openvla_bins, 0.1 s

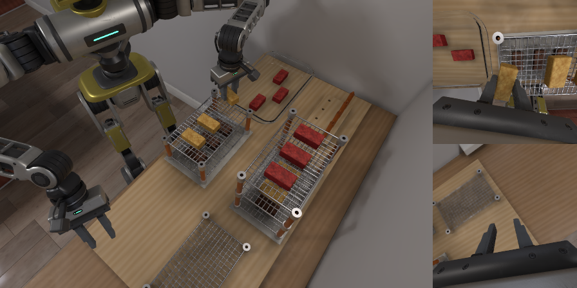R -272 221 622, 26 83 50, -87 42 -25, 36. L 42 -165 858, 1 52 85, -81 50 -30, 31. Base. Camera 828, -1 -53 -85

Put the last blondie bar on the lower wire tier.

128 128 128 128 128 128 83 123 136 126 127 121 117 71 128 128 128
